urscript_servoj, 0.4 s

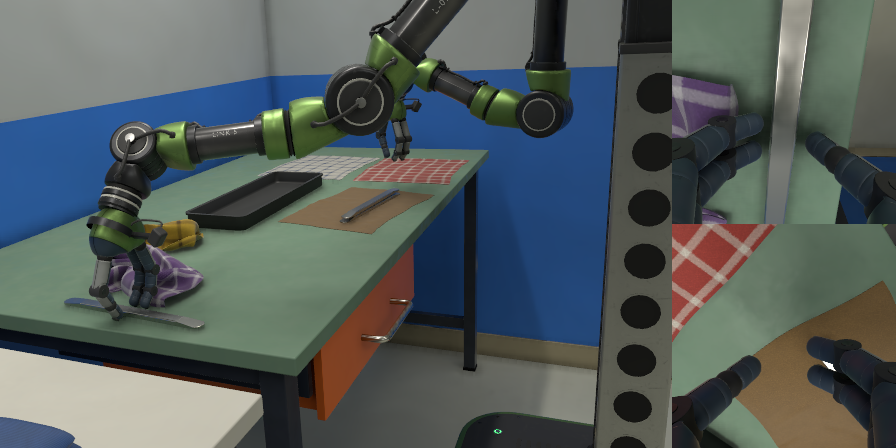R joints 11 -7 121 -17 -78 -155, 456 -322 897, 0 0 -100, -79 61 0, 33, tips 0 -26 146, 12 25 147, -12 24 146. L joints 24 35 51 -37 -69 -110, 624 527 819, 0 -1 -100, 8 100 -1, 31, tips 0 25 146, 12 -23 147, -12 -23 147. Torso joints 648. Base. Camera -39 1265 1204, 37 -89 -28, -93 -37 -5
servoj([0.1834, -0.1137, 2.1126, -0.3036, -1.3630, -2.6980]) # right
rq_move(188) # right
set_thumb([0.000, -0.026, 0.146]) # right
set_index([0.012, 0.025, 0.147]) # right
set_middle([-0.012, 0.024, 0.146]) # right
servoj([0.4167, 0.6102, 0.8931, -0.6426, -1.2011, -1.9221]) # left
rq_move(192) # left
set_thumb([0.000, 0.025, 0.146]) # left
set_index([0.012, -0.023, 0.147]) # left
set_middle([-0.012, -0.023, 0.147]) # left
set_torso([0.648])
set_base([0.000, 0.000, 0.0000])

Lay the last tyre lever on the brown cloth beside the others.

servoj([0.1825, -0.1124, 2.1111, -0.3044, -1.3634, -2.6974]) # right
rq_move(187) # right
servoj([0.4181, 0.6151, 0.8775, -0.6449, -1.1914, -1.9162]) # left
set_index([0.012, -0.024, 0.147]) # left
set_middle([-0.012, -0.024, 0.147]) # left
